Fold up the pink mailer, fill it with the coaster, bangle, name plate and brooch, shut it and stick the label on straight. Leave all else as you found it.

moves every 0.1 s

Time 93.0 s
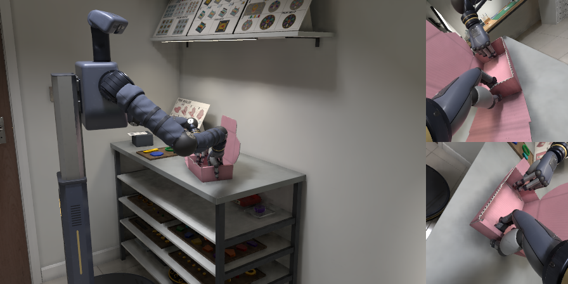C514 R507651688517598486464519591006t515532623i523553622m506553621r490546558l478542551e480592602 L485649738502598482449516584000t513459624i526449625m507447625r490457556l478458550e397598778

R501512498t503527489
Ri499496499 L500506500t508471486i493516492
R501511498
hold
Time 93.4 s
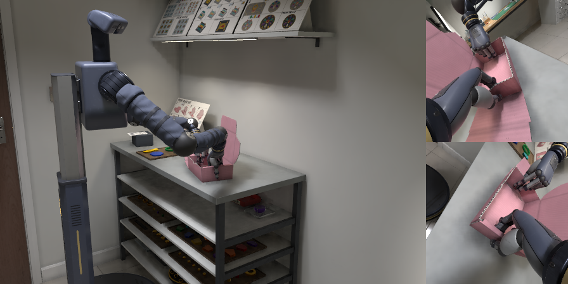C514 R507652688518598487464519591006t515532623i522553622m505552620r490545558l478542551e480593602 L485650738502598482449516584000t513459624i523449625m507447625r490457556l478458550e398598777

Lt509471486i495518491
hold
Rt503525490i500497499m500498499 L500506501t509473488i496517492m498517490
R501508498t502522492i500499499m500499500 Lt509476490i495514493m498515491
R501506498t502519494i500501500m500501501 L499506502t509479492i496513494m498514492
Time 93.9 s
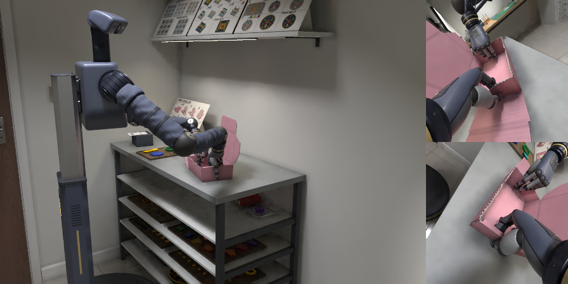C514 R507651688517598486464519591006t515532623i522553622m505553621r490545558l478542551e480593602 L485650738502598482449516585000t513460624i521448625m506447625r490457556l478458550e398598778

R501505498t502517495m500501501 L500508503t509480492i498513494m499512493
R501504498t502515495i500501501m500502501 L500510502t509482493
Rt502514496 L500511501i497512495
Rt502513496 L501512502t508483494i497511495m501509495
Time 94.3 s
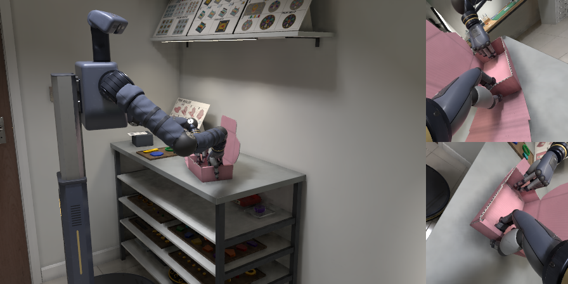C514 R507651688517598486464519591008t515532623i522555623m506555622r490546558l478542551e480593602 L485650738503598482449517585000t514460624i524448625m503447625r490457556l478459550e397599778

Rm500501500 L501513501t503481493i498509497
Lt503482493
Rt502512497m500501501 Li498509496
hold
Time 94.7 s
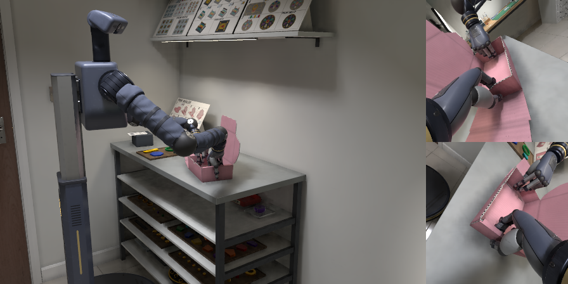C514 R507651688517598486464519591009t515531623i522555623m506556622r490546558l478542551e480593602 L485650738504598482449517585000t514459624i524448626m506446626r490457556l479459550e397599777

Rt502515496i500497500m500497500
hold
Rt501512497i500498500m500498500
R501502500501500501500t500504499i500500499m500501500r500499500 L500513502
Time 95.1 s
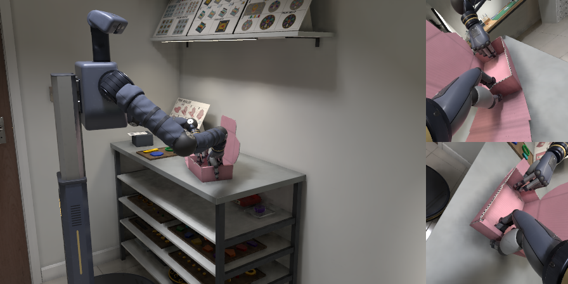C514 R507651688517598486464519591008t515531624i523554623m506554623r490546558l478542551e480593602 L485650738504598483450517585000t514459624i524447625m506445626r490457555l479459550e397599777

R500500501500500500500t500501500m500502500r500500501
R500500501t500499500i500502500m500503500r500501500 L499514503
R501500501501501500500t501498499i500503500m500504500r500501500 L499514503
R502496501501503501500 L499514502
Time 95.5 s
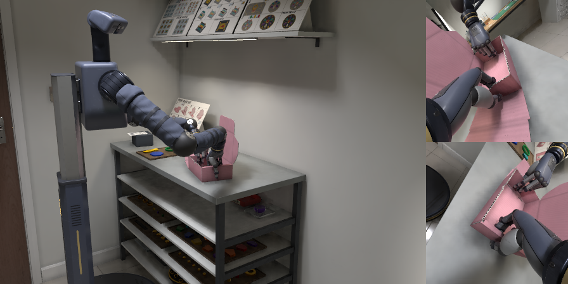C514 R506651688517598486465519592013t515529623i523557623m506558622r490546559l478542551e480593602 L485650739505598483449517585000t514459624i524447625m506446626r490457555l479459549e397599778

R502492500502505502500t501499500r500499500
R503491499504504502500 L500514501
R503492499506501502500i501507503m501506503r500495505l501498506
R504495499506500505500t500500501
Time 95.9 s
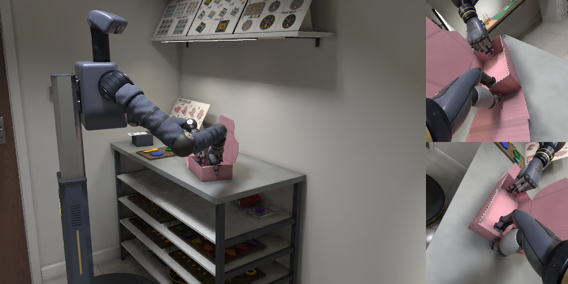C514 R506646687513599492468512594018t515528624i523561625m506562624r490543562l479540554e479592599 L485651739505598483449517584000t514459624i524447625m506446626r490457555l479459549e397599777

R505499499506501508500
R504500500505501509500r500500502
R504500500505500509500r500500502l500500502
R503501500503500506500
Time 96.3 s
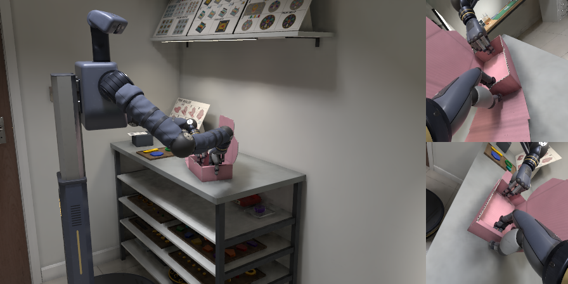C514 R507645687501600500468500595021t515528624i524564626m507565625r490541565l479539558e478592598 L485651739505598483449517584000t514459624i524447625m506446626r490457555l479459549e396599777

R503501501r500499501l500500502
hold
hold
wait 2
R503503501
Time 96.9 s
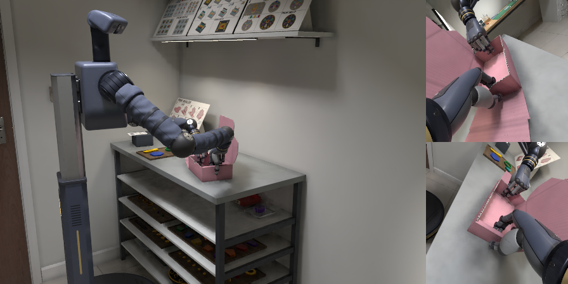C514 R507645687500600500468500595021t515528624i524564626m507565625r490541566l479539559e478592598 L485651739505598483449517584000t514459624i524447625m506446626r490457555l479459549e396599777

R504504501
R504504501
hold
hold
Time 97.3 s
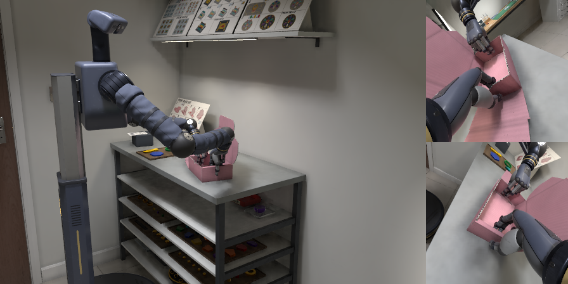C514 R507646687500600500468500595021t515528624i524564626m507565625r490541566l479539559e478593598 L485651739505598483449517584000t514459624i524447625m506446626r490457555l479459549e396599777

R503503499502500501500t500504500i500495500m500496500 L499512502
R503504498503500501500t500505500i500494500m500495500 L499511501t503486495i498508497m500509496
R502506498502500501500t500505500i500493500m500495500 Lt503487495m500508496
R502508499t500505500i500493500m500495500
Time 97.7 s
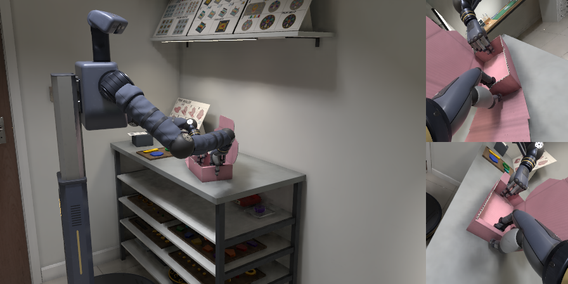C514 R507646687500600504468496595011t515533625i524558626m507559625r490541565l479539559e478593597 L485651739505598483449517584000t514459624i524447626m506445626r490457556l479459549e396599778

R502510499t500505500i500493500m500495500 Lt503488496i498508497
R502513498t500499500i500493499m500494500 L500511501m499508496
R502515498498501501500i500498499m500494500r500499502 Lt503489496i499507497
R501518498497501501500t500506498i499495498m500499499 Lm500507496
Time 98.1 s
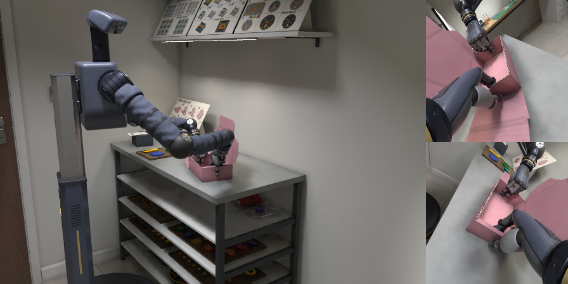C514 R507647688501600504469497595008t515531625i524554626m507554626r490541562l479539559e477593598 L485651739505598483449517584000t514459624i524447625m506446626r490457556l479459549e397599777

R501520497496500502500t500512497i498494498m499498498r500500502l500500499
R501522496496500502500t501516496i498493498m499496497r500500501l500500497
R501523496t501516496i498493498r500501499l501500497
R501524496r500500499
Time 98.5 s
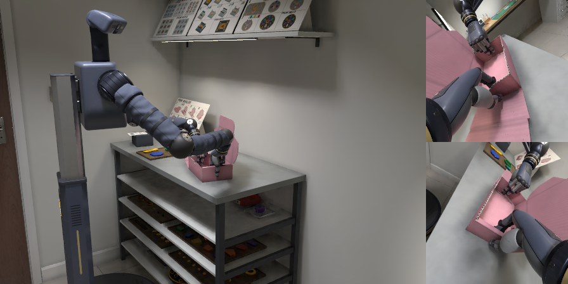C514 R508648688503600502468499595006t515531625i523551626m506553624r490543557l479539556e478594599 L485651739505598483449517584000t514459624i524447625m507446626r490457556l479459549e397599777

Rr500500499l501501498
Rt501518495l501501498
Ri499495498l500501498
hold
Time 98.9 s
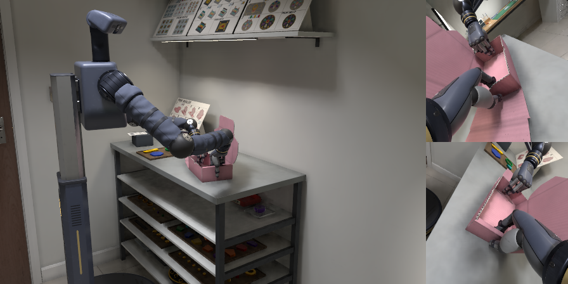C514 R508649689504600501468501595006t515530626i523550625m506552624r490544555l479540554e478594599 L485651739505598483449517584000t514459624i524447625m507446626r490457556l479459549e397599777

Rl500500498 L500511500
hold
R501519493
R501514493r500500501l500501498 L500509500
R501508494 L499508500e503498501
R501504494500501504500 L499507499i498507498m499506498
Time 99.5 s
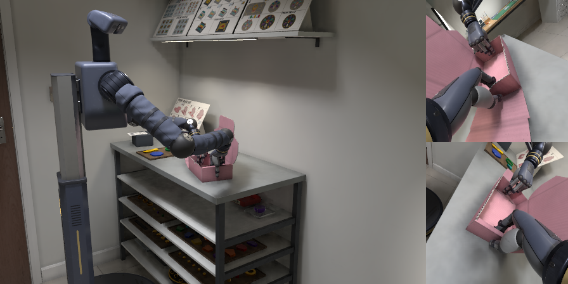C514 R508648688503600500468501595006t515530625i524551626m506552624r490544556l478541551e478593599 L485650739504598483449517584000t514459624i524447625m507446625r490457556l479459549e397598778

R501501495 L499505499
R501500496
R501500497
hold
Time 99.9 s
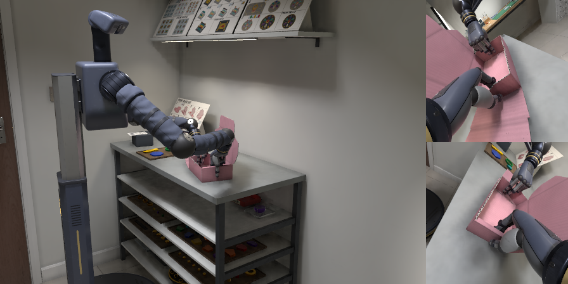C514 R508648687501600499468501595006t515531625i524552626m506553624r490544556l478541551e478593598 L485650739503598483449516585000t514459624i524446626m507446626r490456556l479459549e397598778

hold
R501500498t501512497i499495498 L499505499t503487496i498509497m499507497
R501500496t500504499i500498499m500499499 L499504497t503486495i498509496m499507496
R500499497t500499500i500501500m500501500 L500503497
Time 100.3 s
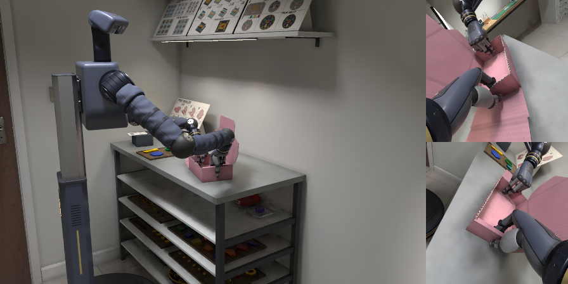C514 R508648687501600500468501595007t515531626i524552626m506553624r490544556l478541551e478593598 L485650739503598483449516585000t514459624i524446626m507446626r490456556l479459550e397598778

R500498498500501501500t500498500i500502500m500502500 L500503497
Rt500497500i500503500m500504500 L500502497
Rt500496500i500504500m500504500
Rt500498499i499511500m500507500r500499502l500500503 L499503499
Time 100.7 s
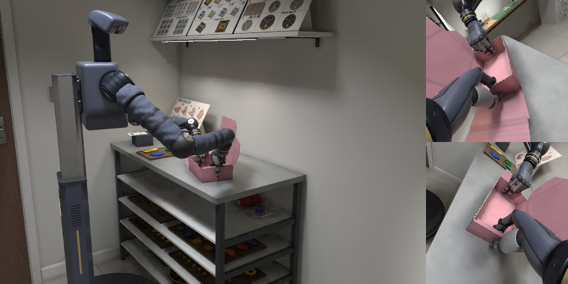C514 R508647686500600499469501595014t515527626i524555626m506557624r490544556l478541551e478593597 L486650737502598482449516585000t514459624i525447625m506446626r490456556l478459550e398598778

Rt500502499i499509500m500506501r500497504l500499503
Ri500505500r500498507l501498506
Rt500503500r500499504l501499504
Rt500502500m500501500r500500505l500500503
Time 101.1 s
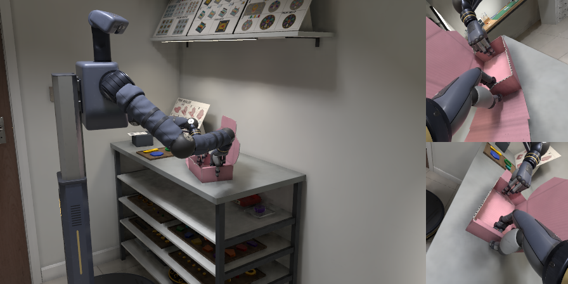C514 R508647686500600500469500595019t515529625i524563626m506563625r490541561l478539556e478593597 L485650737502598482449516584000t514459624i525447625m506446626r490456556l478458550e398598778

Rl500500502
Rt500506499i500494499m500496500r500499505l501499503 L500503500500500502500t504483493i497510496m499508496l500500501
R500503498501500501500t500507499 L500504500499500504500t504481492i497511495m499509495
R500504496502500501500t500502500i500494500m500495500 L500505500498500506500m499510495
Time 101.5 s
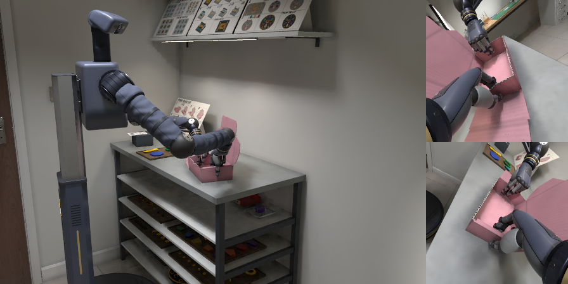C514 R508646686500600501469499595012t515531625i524558625m506559625r490541564l479539560e478593597 L485649737500598482449516584000t514459624i525447625m506446626r490456556l478459550e399598778

R500506497i500496500m500495500r500500502 L501507501497500509500t504481492
R500509498i500495500m500495500 L502508501497500510500
R501512498i500494500m500495500 L501509500498500508500
R501514498m500495500 L501510500
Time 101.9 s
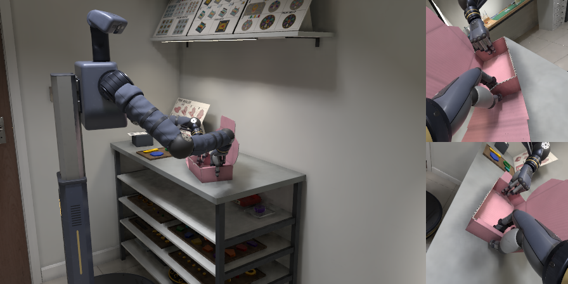C514 R508647686501600503469498595008t515530625i525553626m506554626r490541563l479539560e477593596 L485649737494598479447515584000t514459624i525447625m506446625r490457556l479459549e402597777

R501516497t501511497i499498498m500498498r500499502l500500499
R501518497t502518495i498495497m500495497r500500501l500500498
R501521496t502524492i497493496m499493495r500501499l501500497
R501523496r500501498
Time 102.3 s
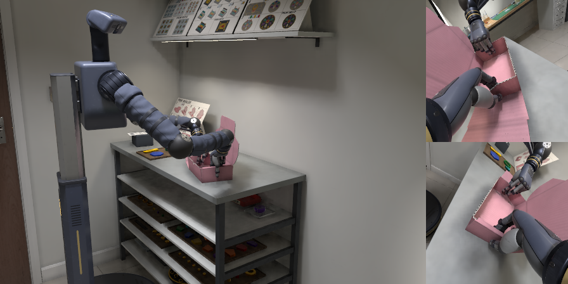C514 R508648686502600503469498595006t515531625i523551624m506552624r490544559l479539557e477593597 L485649737494598479447515584000t514459624i525447625m506446625r490457556l479459549e402597777

R501524496r500500499l501501497
R501525495r500499499e497504500
Rl500500498
R501524494r500499499l500500498
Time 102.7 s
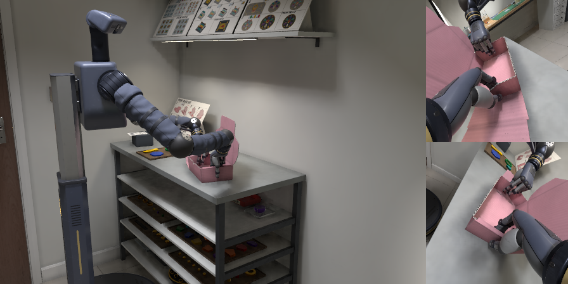C514 R508648687503600502468499595006t515529625i522550624m505550622r490544556l479539554e478593597 L485649737494598479447515584000t514459624i525447625m506446625r490456556l479459549e402597776

hold
hold
Rl500501498
hold
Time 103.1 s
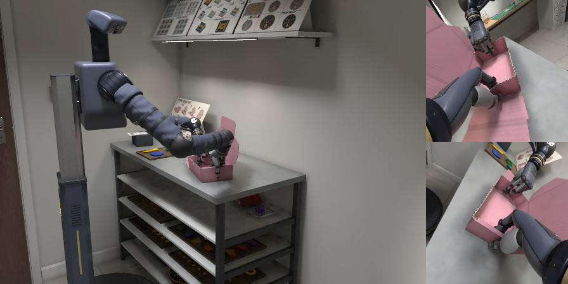C514 R508649687503600501468500595006t515528625i522549623m505549622r490544555l478540552e478593598 L485649737494598479447515584000t514459624i525447625m506446625r490456556l479459550e402597776

Rt502523493m500498499 L501510499499501505500
R500517493501502504500t501510498i500499500m500499500l500500501 L501506500500504500500
R499510492501503504500t500499500i500501500m500501500r500500501 L502502502502507494500
R499506492t500498500i500502500m500502500 L502501501504506489500
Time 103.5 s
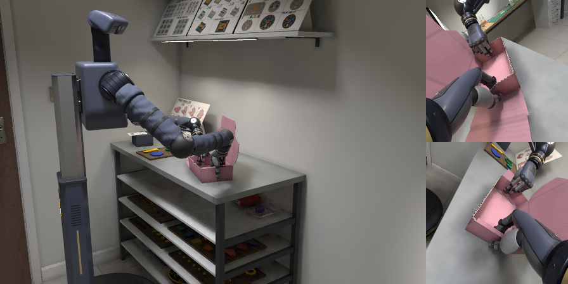C514 R508649686502600500469500595008t515527626i522550624m505550622r490544555l478540553e478593596 L486649738501598482454516587000t515459624i525446626m506447625r490456556l478459551e401597777

R499504492t500497500i500503500m500503500 L499500499505502486500
R499502494t500497499i500504500m500504500l501499500 L497500498505501487500
R499502497501501502500t500499499i501509501m500508501r500500503l501499502 L498500498504500490500
Rt500503499i501509501m501509502r500498505l501499504 L500501499500500498500
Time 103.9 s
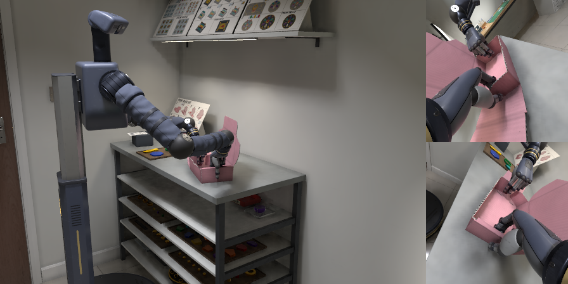C514 R507648684500600501470499596017t515524625i523557624m505557623r490544556l478539554e477593595 L486649737517598488458518589000t516459624i525446626m506447625r490456556l478458551e394599779

Rt500505500i501508502m501507503r500496510 L502502500497501507500
Rt500505500m501504502r500497508l501499503 L503502500496501512500
Rt500505500m500502501r500498512l500500502 L503504500496500513500t501481492
Rt500505499i500501500m500502500r500499511 L503506499498500509500
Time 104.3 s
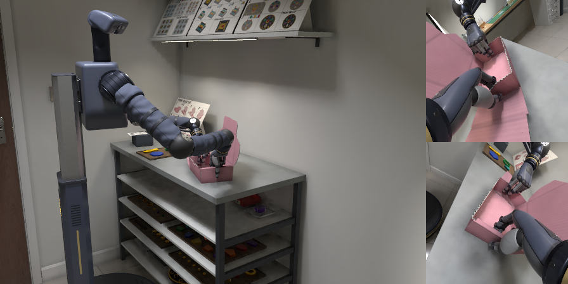C514 R507647684501600502471498596020t515527625i524563626m506562625r490540561l479538558e477592594 L487649737501598482455516588000t515459624i525446626m506447625r490456556l478458551e400598777

Rt500505499r500500512l500500501 L502509498
Rt500506499r500501511l501500501 L501510497500500501500
L501512497
Rt501506499r499502510l500501501 L501512498
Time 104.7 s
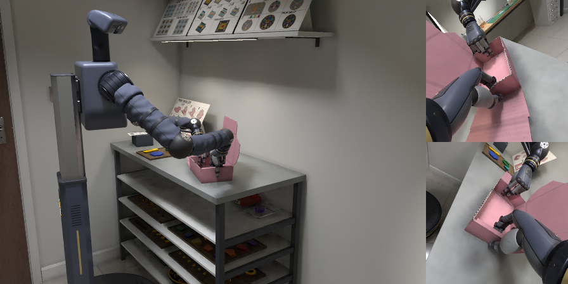C514 R507647684502600503471498596020t515529625i524563625m506563625r491539565l479538559e477592594 L487650736502598483455516588000t514459624i525447625m506446625r490457556l479459550e402598775

Rt501506498
Rr499503510
hold
hold
R500505498497501502500i500501500m500501500
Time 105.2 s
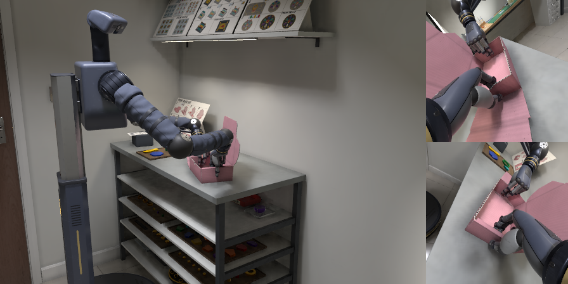C514 R507646684502600503471498596019t515530624i524563625m506563625r490539565l478539559e477592594 L487650735502598483455516588000t514459624i525447625m506446625r490457556l479459550e402598775

R500500495494502502500r500503509
R500502498489502500500t501503499
R500505501486501498500t500498500r500503505
R499508503485500498500t499496501r500503504
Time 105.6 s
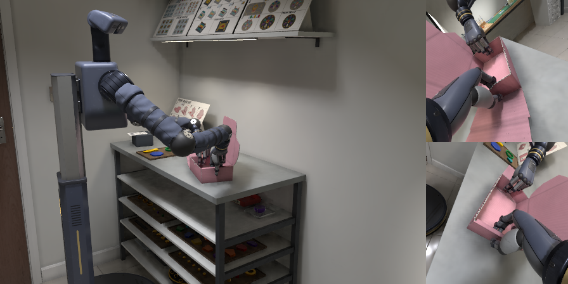C514 R508645682504599490474511596016t516534623i524564625m506564625r490541571l478539559e479590595 L487650736503598483455516588000t514459624i525447625m506446625r490457556l479459550e401598776

R500512503486499498500t499496501r500502503
R502514501491500499500
R502512500r500499498 L499511500
R502512499r500498497
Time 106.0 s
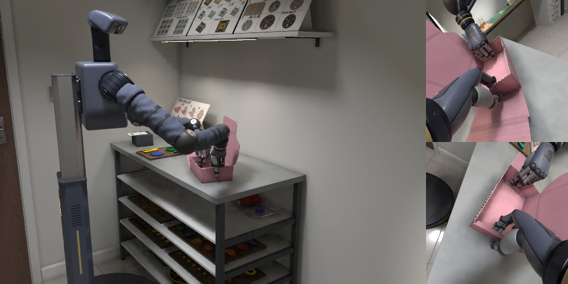C514 R507649683507597477475524594019t515530624i524564625m506564625r490543572l478539559e481590601 L487650736503598483455517588000t514459624i525447625m506446625r490457556l479459550e401598776

R502512499r500498497
R502510498r500498497
hold
Rr500498499
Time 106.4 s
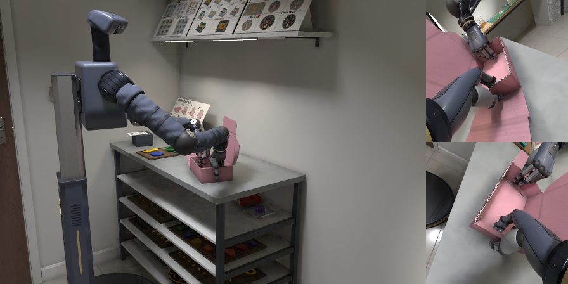C514 R507652683507597477474524594019t515530624i524564625m506564625r490541567l478539559e481591601 L487650736503598483455517588000t514459624i525447625m506446625r490457556l479459550e401598776

R502504497500500501500t500503500i500495500m500496500
R502504497t500504500
R502504498i500494500m500495500r500499500
Rt500499500i500494500m500495500
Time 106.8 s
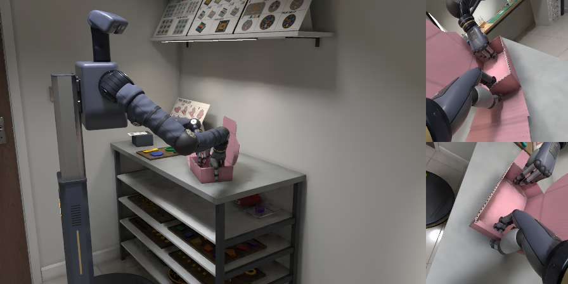C514 R507652683507597477474525593014t515531624i524560626m506561625r490541566l478539559e481591602 L487650736503598483455517588000t514459624i525447625m506446625r490457556l479459550e402598776

Ri500494500m500495500
Ri500494500m500495500
Ri500499499m500495500
Rt501508499i499495498m500497499
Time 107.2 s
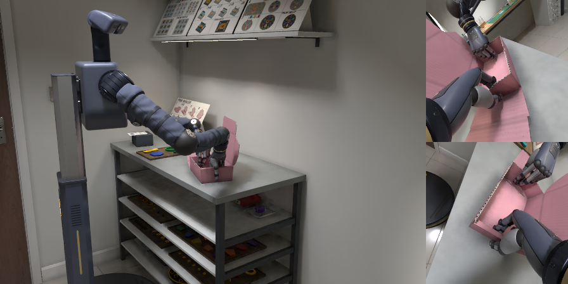C514 R507652683507597477474524593011t515530624i524555626m506556626r490540566l478539559e480591602 L487650736503598483455517588000t514459624i525447625m506446625r490457556l479459550e402598776

Rt502520493i497489495m499492495r500500498l501500498
Rt503531487i496484493m499487492r500500497
Rt504532485i496483492m499486491r500500497l501500497
Rt504531486i497484493m499487493r500500497
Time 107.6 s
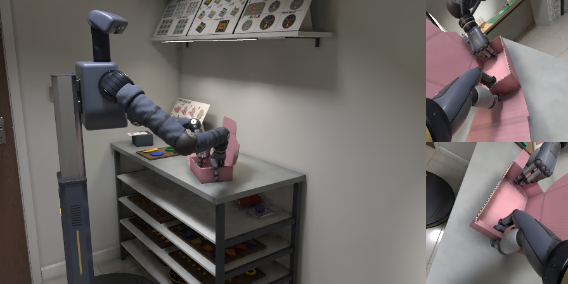C514 R507652683507597476474525593004t515534624i523553625m507553624r490542564l479539557e480591602 L488650736503598483455517588000t514459624i525447625m506446625r490457556l479459550e402598776

Rr500500497l501500497
hold
Ri492486494r500500497l500500498
hold
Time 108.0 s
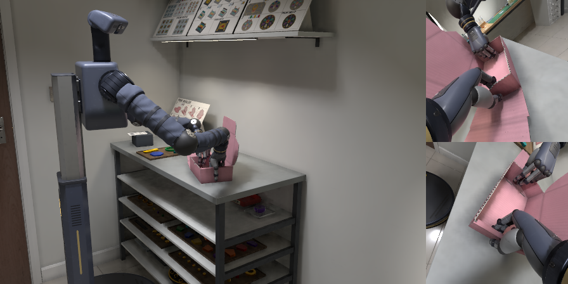C514 R507652683507597477474524593004t516533624i526552625m507552624r490542562l479539555e480591602 L488650736502598483455517588000t514459624i525447625m506446625r490457556l479459550e402598776

R502501498t503532485i494486493m498489494r500500497l500500498
R503501498503500501500
R503500498506501501500
R502499498507501502500t502532485r500501497l500501498
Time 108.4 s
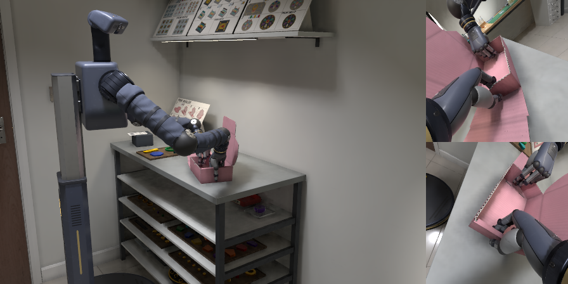C514 R507652683506598480473521594004t516532624i526550624m507551623r490543561l479540554e480592600 L488650736502598482455517588000t514459624i525447625m506446625r490457556l478459550e402598775

R503499497507501502500
R504499498507501501500t502534485i494489495m498492495
hold
R504499499504502501500m499493496l500500498
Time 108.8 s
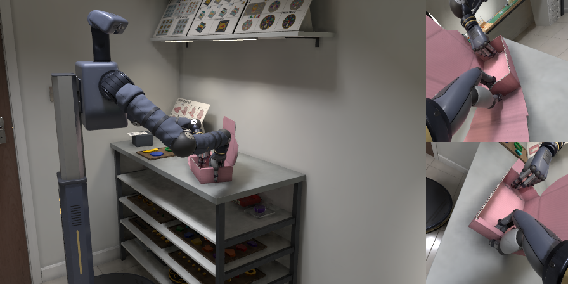C514 R507652682504599485472516595004t516531624i524550624m505550622r490545560l479541553e479592598 L488650736502598482455517588000t514459624i525446625m506447625r490457556l478459550e402598775

hold
Rl500500498
Rm501494497
hold
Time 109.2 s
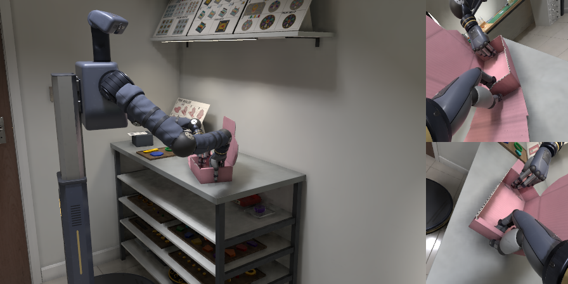C514 R507652682503599485472515595004t516531624i524550624m506550623r490545560l479542553e479592599 L488650736502598482455517588000t514459624i525446625m506447625r490457556l478459550e402598775

R503501498501504499500
R501503497499505498500
R501506497497504498500t502535484
R501508498496503498500
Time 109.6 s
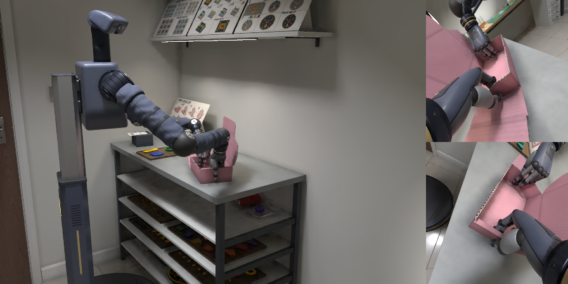C514 R506652682505598479476522595004t516532624i524551625m507551623r490545559l479542552e479592599 L488650736502598483455516588000t514459624i525446625m506447625r490456556l478459550e402598775

R501510498495502499500
R501512499495501499500
R501513498496501499500
R501514498497500500500t504533485i496486493m498489494r500499498
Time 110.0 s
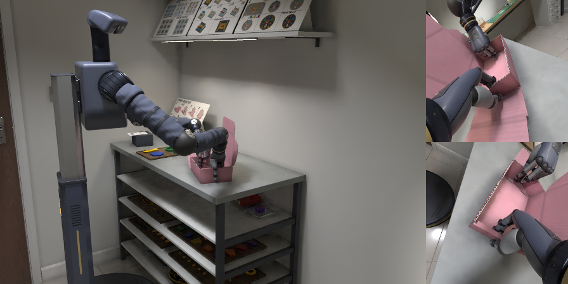C514 R506653682507596474478527594004t515532624i524551625m507552623r490544558l479542551e480592601 L488650736502598483455516588000t514459624i525446625m506447625r490456556l478459550e402598775

R501514498497500500500
hold
hold
L499510498
L500509495
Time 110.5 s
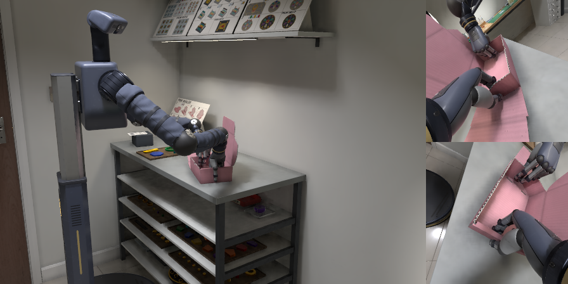C514 R507653682507596473478528594004t516531624i525549624m508551622r490544557l478542551e480592602 L488650736502598483455516588000t514459624i525446625m506447625r490456556l478459550e402598775

L500509493
Rt502526491i496491496m498492496 L500509492
R501510497t501509498i498497499m499497499 L500509493t505481493i496510497m499510495
R500508496t500499500i500501500m500501500 L500509495
